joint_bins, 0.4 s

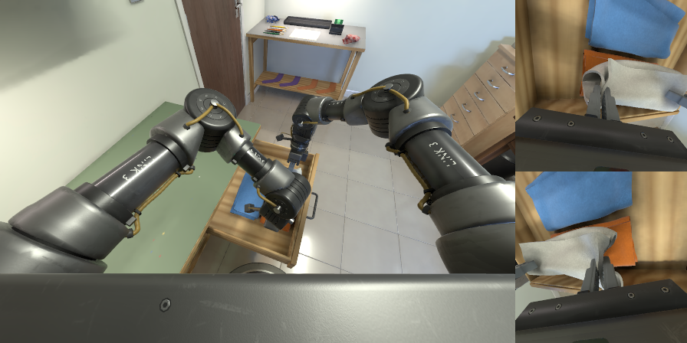R joints 90 8 -129 63 -55 37 -100, 557 -139 771, -31 16 -94, 88 -31 -35, 9. L joints 87 -20 -120 108 -72 -29 108, 367 -67 771, 33 -8 -94, 87 -35 34, 5. Torso joints 697. Base. Head 0 54. Camera 123 0 1382, 58 0 -81, 0 -100 0

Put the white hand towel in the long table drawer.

126 127 127 127 129 127 127 12 125 127 126 125 128 126 129 0 128 128 128 128 128 128
